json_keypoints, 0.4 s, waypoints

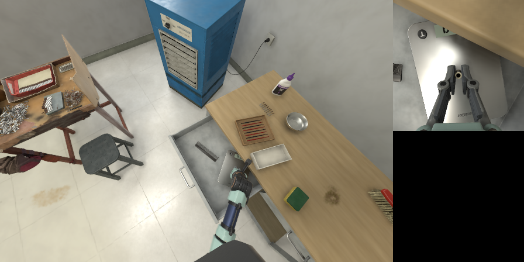R 210 -273 49, 24 -36 -90, -83 -55 0, 10. Base. Camera 251 -24 868, 33 -15 -93, -43 -90 0
{"arm": {"points": [181.1, -230.0, 157.1, 221.9, -264.6, 48.7, 197.1, -281.1, 48.7]}, "base": [0.0, 0.0, 0.000]}

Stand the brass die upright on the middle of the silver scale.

{"arm": {"points": [181.1, -229.9, 150.8, 217.8, -267.1, 42.4, 201.1, -278.3, 42.4]}}
